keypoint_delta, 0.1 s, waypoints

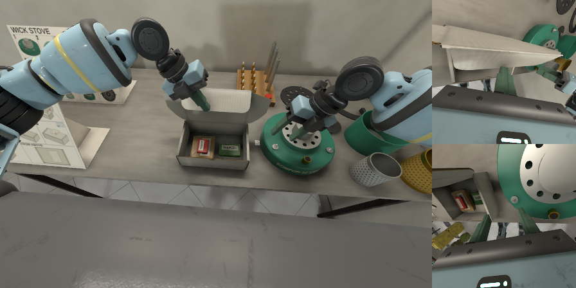R 211 383 279, -35 94 3, 93 35 -8, 59. L -31 330 342, 50 86 -4, 86 -50 -8, 0. Base. Head 5 58. Camera 535, 0 85 53, 100 0 0

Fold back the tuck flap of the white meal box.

R500500500 L500516521506496502498501502 B500499500 E501499
